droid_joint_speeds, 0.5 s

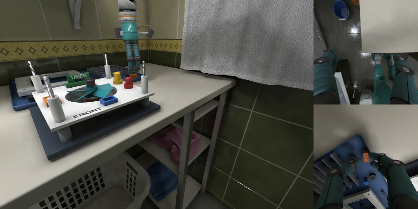R joints 100 67 -65 71 88 -89 -132, 623 -332 788, -1 -1 -100, -93 37 0, 19, tips 0 -19 145, 12 17 147, -12 18 147. L joints 76 82 -18 131 -76 111 -21, 382 269 904, 0 0 -100, 0 -100 0, 126, tips 0 75 145, 12 -74 147, -12 -74 147. Torso joints 345. Base. Head -40 26. Camera 160 -59 897, 69 -58 -44, -64 -77 0

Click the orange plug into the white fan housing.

[-0.05, -0.01, 0.00, 0.02, -0.03, 0.05, -0.08, 0.85, 0.000, 0.000, 0.000, 0.000, 0.000, 0.000, 0.000, 0.000, 0.000, 0.00, 0.00, 0.00, 0.00, 0.00, 0.00, 0.00, 0.00, 0.000, 0.000, 0.000, 0.000, 0.000, 0.000, 0.000, 0.000, 0.000, 0.000, 0.000, 0.000, 0.000, 0.00, 0.00]
